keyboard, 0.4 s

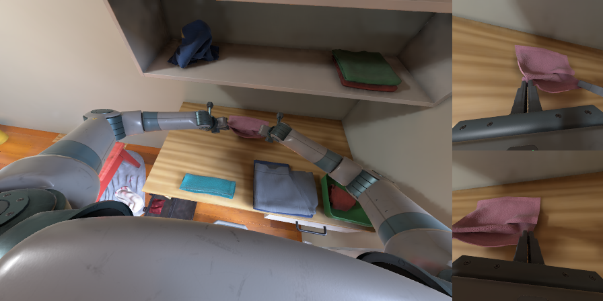R 226 713 554, -3 81 59, 93 23 -27, 4. L 0 692 586, 41 78 48, 91 -41 -11, 4. Base. Head 10 58. Camera 1583, 0 85 53, 100 0 0

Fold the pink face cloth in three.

R> a30 r36 s15 k4 e7 j10 x1 L> a32 r28 s11 k8 q7 l6 z2
